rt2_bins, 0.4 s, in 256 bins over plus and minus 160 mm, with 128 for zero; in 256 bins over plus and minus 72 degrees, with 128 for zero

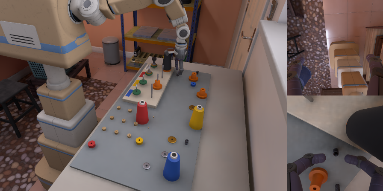R 284 -618 898, 0 0 -100, 90 44 0, 34, tips 0 -26 130, 0 25 131. L 455 134 1057, 0 0 -100, 0 -100 0, 126, tips 0 75 146, 0 -74 147. Base. Camera -722 -784 1480, 75 28 -60, 35 -94 0

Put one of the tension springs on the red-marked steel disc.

0 130 129 111 128 128 128 201 128 131 128 128 124 128 128 128 128 128 128 128 0 128 128 128 128 128 128 128 128 128
